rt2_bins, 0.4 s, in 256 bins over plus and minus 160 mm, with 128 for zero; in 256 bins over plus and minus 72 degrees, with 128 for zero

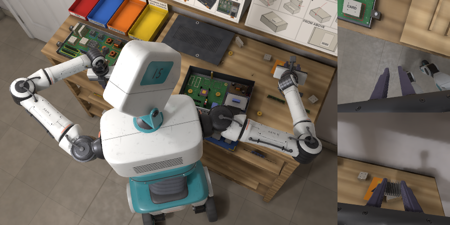R 357 -673 87, 65 -44 -62, -56 -83 0, 41. L 421 170 107, -1 0 -100, -25 -97 0, 26. Base. Camera -433 -78 1448, 45 1 -89, -18 -98 -10

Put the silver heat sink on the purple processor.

0 124 165 133 128 128 158 252 128 128 128 128 128 128 204 128 128 128
